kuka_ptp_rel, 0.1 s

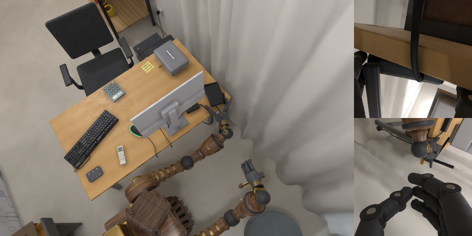R joints 77 1 80 57 -109 -52, 674 -64 921, 35 78 -51, -26 61 75, 0, tips 0 -9 145, 23 2 146, 0 6 147, -23 2 146. L joints 67 -6 48 -82 -76 -19, 817 392 777, 36 93 -6, -93 35 -13, 126, tips 0 76 145, 23 -73 147, 0 -73 147, -23 -103 129. Torso joints 278. Camera 307 -181 2428, 13 37 -92, 81 -57 -12

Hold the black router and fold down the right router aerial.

R: GRIP(0.1)
